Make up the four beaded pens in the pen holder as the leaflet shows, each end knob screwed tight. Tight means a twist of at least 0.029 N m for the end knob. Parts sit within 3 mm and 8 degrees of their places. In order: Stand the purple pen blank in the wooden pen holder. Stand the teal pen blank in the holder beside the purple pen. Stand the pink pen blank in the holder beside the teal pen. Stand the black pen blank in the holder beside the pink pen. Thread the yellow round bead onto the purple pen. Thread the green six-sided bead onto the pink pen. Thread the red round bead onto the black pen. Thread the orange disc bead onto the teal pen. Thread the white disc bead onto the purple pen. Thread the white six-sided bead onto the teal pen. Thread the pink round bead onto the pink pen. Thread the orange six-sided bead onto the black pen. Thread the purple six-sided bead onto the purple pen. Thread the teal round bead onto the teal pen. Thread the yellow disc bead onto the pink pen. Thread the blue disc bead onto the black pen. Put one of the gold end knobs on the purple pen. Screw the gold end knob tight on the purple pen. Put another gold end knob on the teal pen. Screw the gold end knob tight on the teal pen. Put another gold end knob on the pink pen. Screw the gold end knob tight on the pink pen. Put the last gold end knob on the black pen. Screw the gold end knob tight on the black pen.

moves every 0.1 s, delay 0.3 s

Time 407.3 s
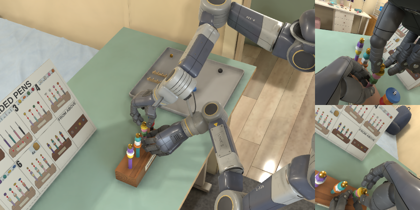C544 R489739476500600501412500547016t513531624i524561625m507564626r490541561l478540555e543674531 L490756475431557544554500584006t516463624i522442625m504441626r488447622l473446609e552744401

R501500500499458500500r500500502l500500502
R500500500499461500500r500500502
R499499499499463501500r500500502e508516508
R499499499499464501500l501500501
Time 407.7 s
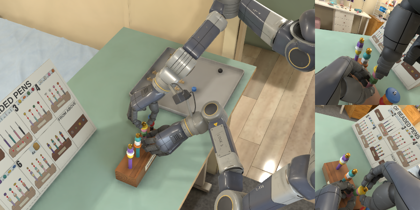C544 R489740476501600501403501475017t514531624i524562625m507563626r490540564l478540557e556675547 L490756475431557544554500584006t516463624i522442625m504441626r488447622l473446609e552744401

R500500499499463500500
R500500499499461500500t501500500e491541490
R500501499500458500500t501505500i500496500m500494499e485541481
R501502499500453500500
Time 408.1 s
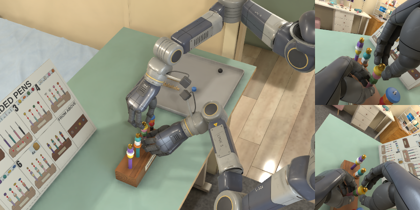C544 R489739476500600501431500428017t514531624i524562625m507563626r490540566l478539559e560682551 L490757475431557544554500584006t516463624i522442625m504441626r488447622l473445609e551745401

R501501498500459501500t500505500i500496500m500494500
R501501499500496501500t500505500i500495500m500501500 Li498509497
R501501500501533500500t500500499e517496519 Lt502483494i498510497m500505499
R503500501501545500500t500502499i499498500m500499499 Lt502481492i499511496m500505498
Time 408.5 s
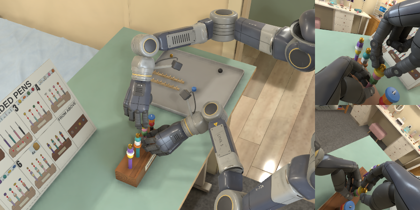C544 R489739476500600499489499401010t515534625i524559625m507559625r490540566l479540559e554697544 L490756475431557544554500584006t515463624i522442625m504441626r488447622l473446609e552744401

R503500500500544501500t501505498i499498499m499495499r500500499l500500499 Lt502483493i500510496
R501501499500542501500i499499499r500500497l500500498e510481512 Lt502487495i500509497m501504498
R500501498500541500500
R501501498500540500500r500500497l500500498e496487498
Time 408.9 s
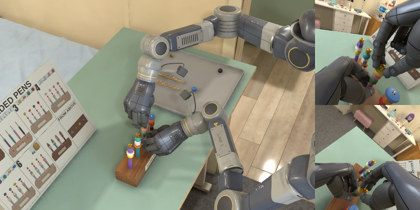C544 R489739476500600500450500414008t515535624i524557626m507559625r490540566l479540559e558696548 L490756475431557544554500584006t515462624i521442625m504441626r488447622l473446609e552744401

R502501498500541500500i499498499r500501498l500500498
R501501499500543500500r500501498e484490487
R501501499500545500500
R500501498500549500500e471495469
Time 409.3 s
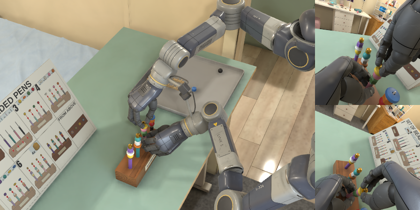C544 R489739476500600501409500458006t514536624i524557625m506557625r490540563l478540557e560689551 L490757475431557544554500584007t515463624i521442625m505441626r488447622l473446609e552744401

R500501498500554500500 Lt503487496
R500501498501556500500e467498454
R501501498501556499500t502503500i500499500m500499500 Lt504485495i499510496m500506498
R502501498500556499500t501501500i500499500e475493450 Lt503487496i499509497m500505499
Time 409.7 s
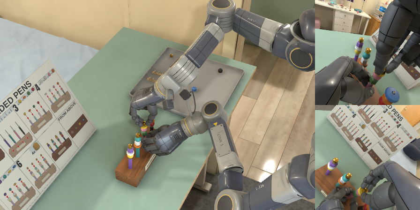C544 R489739476500600500401500517006t514536624i523557625m506557625r490541561l478540556e551687542 L490756475431557544554500584007t515463624i521442625m505441626r488447622l473446609e552744401

R502501499500549499500t501499500i500501500m500502500e482475457 Lt503485495i499510496m500505498e500498500
R501500499501510500500t501498499i500502499m500503500e496470488 Lt503487496i500509497
R501500499500468500500t501497499i500503499m500505500e510478522
R502500502500448499500t501498500i500503500
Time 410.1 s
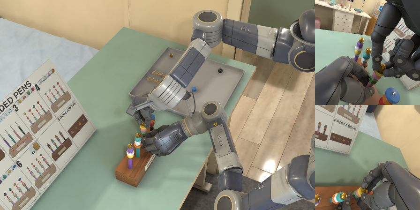C544 R489739476500600500454500589006t513535624i524557625m506556625r490541561l478540556e539686522 L490756475431557544554500584007t515463624i520442626m504441626r488447622l473446609e552744401

R503500502500444500500 Lm500504499
R502500500499444500500m500502500r500500501l500500501
R501500498499445500500i500501500r500500502l500500502e533503545
R500500499499450501500t501500500r500499503
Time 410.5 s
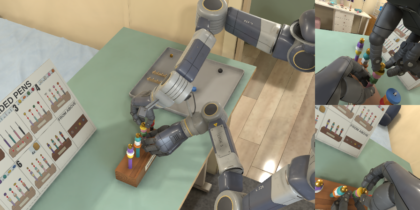C544 R489739476501600501427500569013t514533624i524560624m506561625r490541561l478540556e541677527 L490756474431557544554500584006t516463624i521442626m504442626r488447622l473446609e552744401

R501500499499455500500r500499503l500500502e525505527
R501500499499458500500t501499500r500500502
R500499499499461501500
R499499499499463501500r500500501l501500501
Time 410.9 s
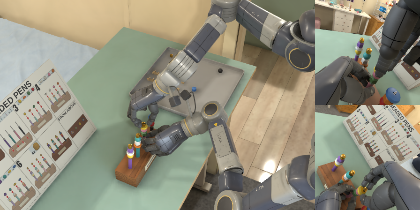C544 R489740476501600501401501488015t514532624i524562625m506563625r490540564l478540557e554678545 L490756475431557544554500584006t516463624i521442626m504441626r488447622l473446609e552745401

R500499499499469501500
R500500499499482501500i500501500e501510501
hold
hold
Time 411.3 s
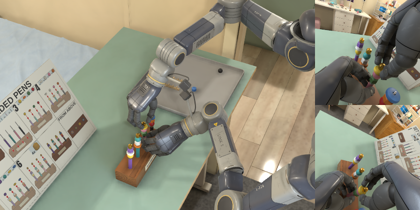C544 R489739476500600501423501436016t515531624i524562625m506563625r490540565l479539559e560683551 L490756475431557544554500584006t516463624i521442626m504441626r488447622l473446609e552744401

hold
Rt500504500i500497500m501496500
R501501498500503499500
R501501498500515499500t500504500i500497500m500495500
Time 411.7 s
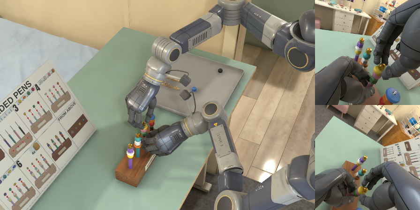C544 R489739476500600500430500429016t515531624i524563625m506563625r490540566l479540559e560685551 L490756475431557544554500584006t516463624i521442626m504441626r488447622l473446609e552745401

R501501499500528500500t500504500i500496500m500495500e496485496
R501501499500535500500t500504500m500495500
R502501498500539500500t500499500i500496500m500495500
R502502498500541500500i500496501m500494500
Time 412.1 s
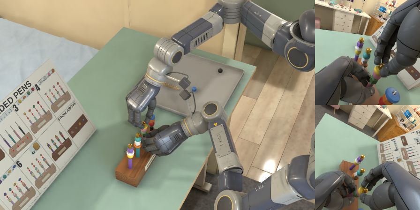C544 R489739476501600500420500440009t515535624i524560625m506558625r490540566l479540559e560683551 L490757475431557544554500584006t516463624i521442626m504441626r488447622l473446609e552744401

R501502498500544500500t501504499i499500500m500499499
R501502499500547499500t501508498i499500499m500500499r500500498l500500499e472494467 Lt502485494i499510496m500506497
R501502499501549499500t502509498r500500497l500500498 Lt503483494i499511496
R501501498501549499500i500498499m500499500 Lt502488496i499509497m500505498
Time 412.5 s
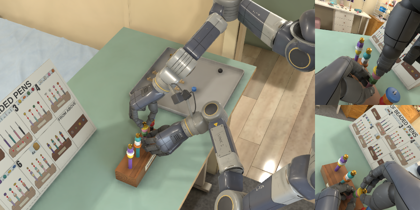C544 R489739476500600499400500495007t514533625i524556626m507554626r490540566l479540559e556678547 L490757475431557544554500584006t515463624i521442626m504441626r488447622l473446609e552744401

R501501498500549500500i500496499r500500497l500500498e474504456
R502501499501547500500m500498500r500501498l500500498 Li499510496
R502501499501531499500
R502501499500512499500 Lt502487496i499511496
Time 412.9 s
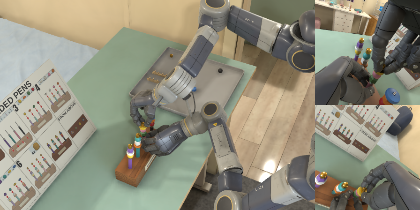C544 R488739475500600499422501562004t513537624i524558625m507554625r490540563l479540557e544678532 L489757475431557544554500584006t515462624i521441626m504441626r488447622l473446609e551745401

Rt505505500r499501499 Lt502485495i499512496m501507497
Lt502487495i499511496m501506497
R501501500500502500500 Lt502485494i499513495m501507497
R501501499500513500500e495495486 Lt503483494
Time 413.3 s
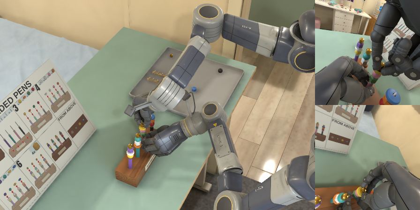C544 R489739475500600500449500586003t512537624i524557625m507552625r490541561l479540555e538680521 L489756475431557544554500584006t515462624i521441626m504441626r488447622l473446609e552744401

R501501499500525499500e493488477
R500501499500520500500
R500501499500508500500
R501501501500502500500
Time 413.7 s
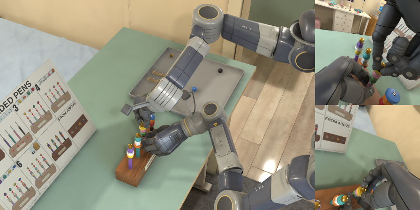C544 R489739475500600500461500592003t513537625i524558625m507552625r490542561l478540555e537679519 L489756475431557544554500584006t515462624i520441626m505441626r488447622l473446609e552744401

hold
R501501500500498500500t504504499i499497499e501495501
R500501500500482500500t501501500i500499500e504491510
R500501500500464500500t500499500i500501500m500501500
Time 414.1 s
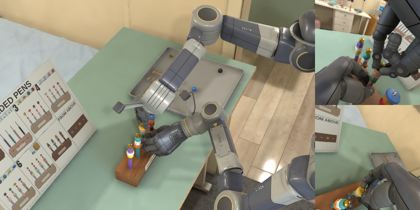C544 R489739475500600499474501596003t513537625i524557625m507552625r490542561l478540555e536677514 L489757475431557544554500584006t515462624i520441626m505441626r488447622l473446609e552744401

R501500501500455500500t500498500i500502500m500503500e515489534
R502500501500453500500t500497500i500504500m500504501
R502501500500453500500t501496500i500504500m500505500e522493538 Lt502486494i500512495
R501501499499453501500t502493499i500506500m500509500r500500502l500500502 Lt501489496i500510496m500506498
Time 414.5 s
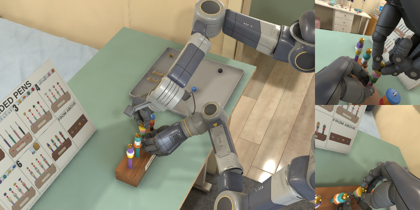C544 R488739475501600500441501581005t512535625i524558626m506552624r490542561l478540555e538675520 L489757474431557544554500584006t516462624i520441626m505441626r488447622l473446609e552744401

R501501499499453500500t502496499i500503500e527500537
R501500499500454500500m500506501l501499503 Li500509497m500505498
R501500499500457501500t501500500i499500500r500500502l501500502e523502526
R501500499499461500500r500500502e517500517
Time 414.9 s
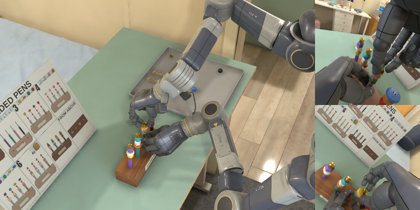C544 R489740475501600500405501531014t513531625i524562626m506558624r490541561l478540556e548672537 L490757475431557544554500584006t515463624i520442625m505441626r488447622l473446609e552744401

R500500500499470500500l500500501
R500500500499484501500r500499501l500500501
Rr500499501
R501500498
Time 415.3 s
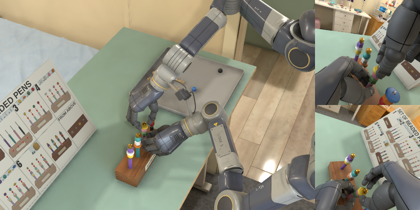C544 R489739476501600501407501462020t515529624i524564626m507564625r490541564l479539559e557672547 L490756475431557544554500584007t515463624i521442625m505441626r488447622l473446609e552744401

Rr500499501
hold
hold
R502501499
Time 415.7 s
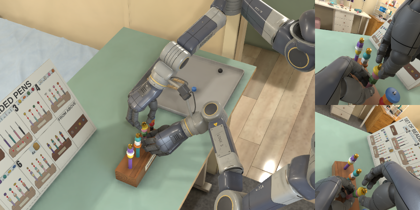C544 R489739475500600500411500454020t515529624i523564626m507564625r490540565l478539559e559674549 L490756475431557544554500584006t515463624i521442625m505441626r488447622l473446609e552744401

R503501499500500499500t500503500i500497500m500497500
Rt500505500i500495500m500495500
R501501500t500505500i500495500m500495500
Rt500505500i500494500m500494500
Rt500505500i500494500m500494500
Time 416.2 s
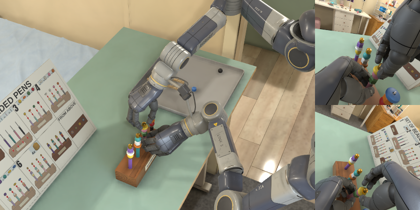C544 R489739475501600500411501454017t515530624i523563626m506563625r490540566l478539560e559674549 L490756475431557544554500584006t515463624i521442625m505441626r488447622l473446609e552744401

Rt500505500i500494500m500499500
Rt501503499i500498499m500498499
Rt501509497i499497498m499496497r500501499l500500499
Rt502511496i499495497m499493497r500500497l501500497
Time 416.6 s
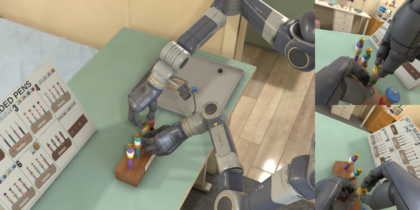C544 R489739476501600500411501454008t515534625i524557626m507557626r490540566l478539560e559674549 L490757475431557544554500584006t515463624i521442625m505441626r488447622l473446609e552744401

Rm499494497
R501501499500501500500r500500497
R502501499500513500500t501510497r500500497l501501498e496504497
R502501498500529500500l501500498
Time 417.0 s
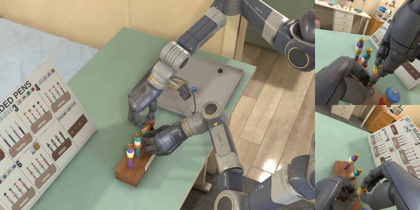C544 R489740476501600500411501454006t515536624i524556625m506557626r490540564l479539558e559674549 L490757475431557544554500584006t515463624i521442625m505441626r488447622l473446609e552744401

R502501498500538500500t502511496m500493497r500500497l500500498 Lt503487496
R501501499500540500500t503513496i498494498m500492497r500500497l500500498 Lt503488496
R501501499500540500500t504514495m500491496l500500498 Lt504488496m500506497
R501501498501540500500r500501497l500501498e475496468
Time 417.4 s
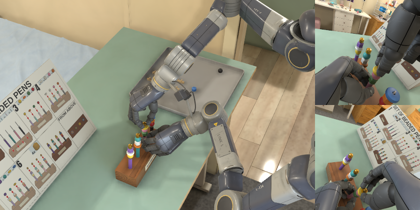C544 R489740476501600499402500481006t513536624i524556625m506558626r490540561l479540555e557675548 L490756475431557544554500584006t514463624i521442625m505441626r488447622l473446609e552744401

R501501498501540499500l500501498
R501501498500539499500t505513496e478500465
R502501498500539499500e481497465
R502500499501540499500m499490496r500501499l500501499
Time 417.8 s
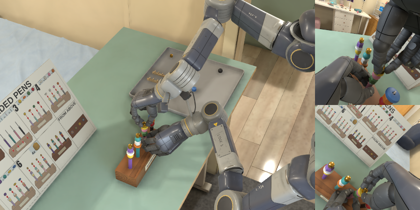C544 R489740476500600499405500532005t513536624i524555625m506558626r490540558l479540553e548673537 L490756475431557544554500584006t514463624i521442625m504441626r488447622l473446609e552744401

R501501499501540500500e484505464 Lt505486495i500510496m500507497
R501501498500539500500e488503468 Lt505484494i499512496m500508497
R502501499500526499500t507514495m499489495r499502499 Lt505483494
R502501499500510499500t507510497i500498499m500491496 Li499512495m500509496
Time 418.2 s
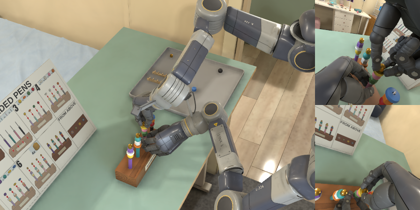C544 R489739475500600499446500584005t512536624i523555625m506559626r490541557l478541551e540674523 L490756475431557544554500584006t514462624i521442625m504440626r488447622l473446609e552744401

Rt508512497
Rt508513496i499497499m499490495
R501500499500499500500t506512496i499497499m499491496
R500500499500483500500t502505499i499499500m499496499e505492512
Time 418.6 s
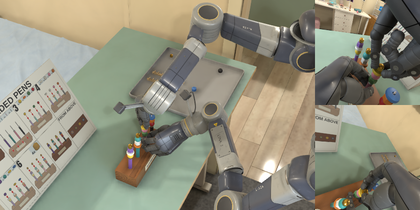C544 R489740475500600500474500597006t512536624i524554625m507559626r490543556l478542551e536675514 L490756475431557544554500584006t514462624i521442625m504440626r488447622l473446609e552744401

R500501500499462500500t499499500i500500499m501502501
R501501501499452500500t498498500i500501500m501503501e517487538 Lt505485495i499511496m501508497
R502501501500449500500t499497500i500502500m501505501 Lt504488496i499508497m501506498
R501501500500449501500t500496500i500504500m500505500e525492542 Lm501504498
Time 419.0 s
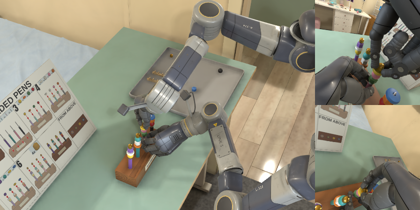C544 R489739475500600500456500590006t514535624i524556625m506557625r489543556l478542551e537674516 L490757475431557544554500584006t515462624i521442625m504441626r488447622l473446609e552744401

R501500499499451501500t501495500i500506500m500505499r500498504l500499503 Lt502485495i500508497m500505498
R501499499499466501500i500506500m500503499r500499504 Lt502483494i500510497
Rt502499500r500498507l501498506 Lt502484494i500509497
R500500499500498500500l501499503 Lt502488496i499508497m500504498
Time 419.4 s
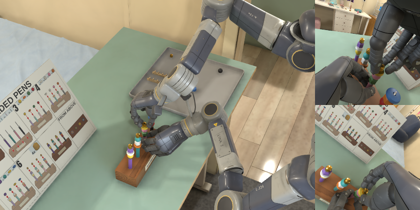C544 R489740475501600500406501535014t513531624i524558625m507563626r489543556l478542551e546669533 L490757475431557544554500584006t517463624i520443625m504442625r488447622l473446609e552744401

R500501499500500500500m499499500r500500504l500500503 Lt502486495i499509497m500505498
Rr500500502l500500502 Lt502488496i499508497
Rr500500502
R502500500
